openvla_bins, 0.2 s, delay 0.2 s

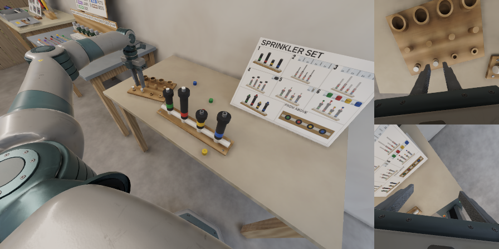R 566 -89 268, 0 64 77, 9 77 -64, 128. L -287 -244 849, 1 65 76, 88 36 -31, 35. Base. Camera 568, 0 -64 -77

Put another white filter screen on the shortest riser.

128 128 128 128 128 128 255 128 128 128 128 128 128 69 128 128 128
